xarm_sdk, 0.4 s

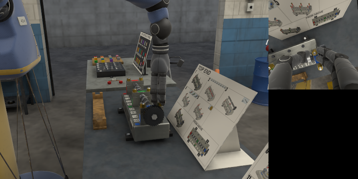R 753 -474 184, 0 0 -100, -34 -94 0, 18, tips 0 -21 176, 15 20 178, -15 20 178. Base. Camera 561 -1335 513, 10 94 -31, 99 -11 -2
arm.set_servo_cartesian([753.3, -474.2, 184.1, -179.8, -0.2, -19.8])
arm.set_gripper_position(103)
arm.move_thumb(0.0, -21.3, 176.4)
arm.move_index(15.2, 19.6, 177.6)
arm.move_middle(-15.2, 19.5, 177.9)
base.move(0.0, 0.0, 0.0)

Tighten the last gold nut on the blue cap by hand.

arm.set_servo_cartesian([751.1, -473.2, 181.0, -179.7, -0.4, 4.8])
arm.set_gripper_position(54)
arm.move_thumb(0.0, -17.3, 176.4)
arm.move_index(15.2, 15.6, 177.6)
arm.move_middle(-15.2, 14.1, 177.9)
base.move(0.0, 0.1, 0.0)
